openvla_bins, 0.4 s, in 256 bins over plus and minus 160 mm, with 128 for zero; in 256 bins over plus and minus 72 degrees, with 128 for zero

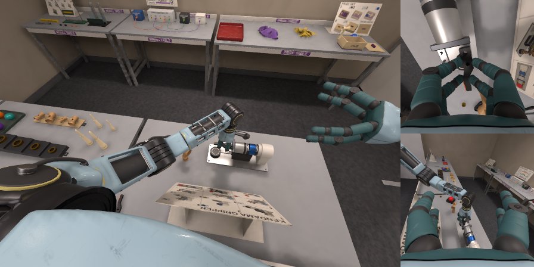R 283 -50 355, -84 -29 46, 47 -82 33, 112, tips 19 -66 131, 19 66 131, -19 66 131, -19 -66 131. L 118 55 738, 1 58 82, -36 76 -54, 12, tips 18 14 131, 19 -14 131, -19 -13 131, -19 9 130. Base. Camera 1608, 0 -59 -81

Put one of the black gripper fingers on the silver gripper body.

128 128 128 128 128 128 255 128 128 128 128 128 128 128 128 128 128 128 128 127 130 131 127 128 128 0 128 128 128 128 128 128 128 128 128 128 128 128 128 128 128
